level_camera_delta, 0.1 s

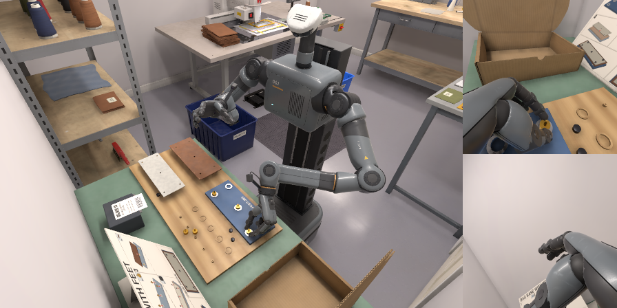R -58 525 777, 32 -4 -95, -89 -37 -29, 96, tips 17 -13 122, 29 106 123, 6 107 125, -18 107 121. L 61 846 551, -59 77 -26, -52 -11 85, 5, tips 18 -30 124, 25 -59 125, 6 -45 66, -13 -42 59. Base. Camera 884, -1 66 75, 100 1 0

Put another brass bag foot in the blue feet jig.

R500500500 L500500500500500500495t501497499i500503499m500500500r500500500 B500500500
